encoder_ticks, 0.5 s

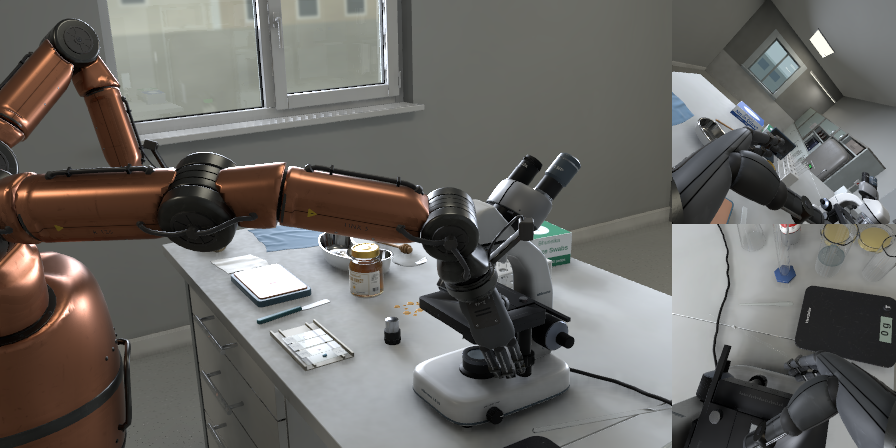R joints 37 67 12 26 -13 58 90, 644 -516 131, 64 51 -58, -17 -64 -75, 81, tips 13 -10 103, 18 89 104, 3 90 105, -10 90 102. L joints 23 37 5 136 -53 -75 85, 469 101 262, 33 -94 11, -94 -32 9, 81, tips 13 10 103, 18 -89 104, 3 -89 105, -11 -90 102. Torso joints 234. Camera 61 -1190 573, 42 86 -30, 89 -46 -5
2469,2809,2187,2342,1896,2705,3067,81,13,-10,103,18,89,104,3,90,105,-10,90,102,2309,2470,2103,3601,1445,1200,3014,81,13,10,103,18,-89,104,3,-89,105,-11,-90,102,234

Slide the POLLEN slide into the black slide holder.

2472,2777,2176,2393,1895,2679,3103,80,13,-11,103,18,89,104,3,89,105,-10,90,102,2309,2470,2103,3600,1445,1200,3014,81,13,10,103,18,-89,104,3,-89,105,-11,-90,102,234
